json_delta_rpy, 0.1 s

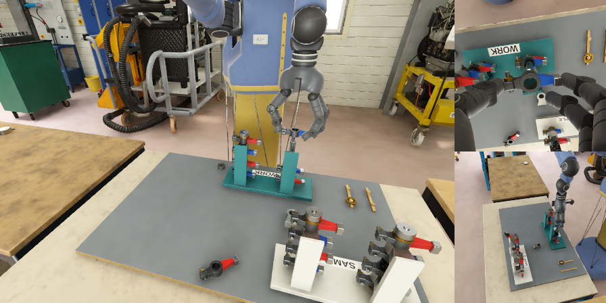R 728 -18 233, 0 1 -100, 47 88 1, 68, tips 0 -48 176, 15 52 178, -15 34 176. Base. Camera 1342 -215 525, -86 0 -51, 1 100 -1

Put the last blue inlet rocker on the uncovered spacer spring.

{"arm": {"position": {"x": 0.0, "y": -0.5, "z": -3.3}, "rotation": {"roll": 0.1, "pitch": -0.3, "yaw": 0.0}, "grip": 0.35}}
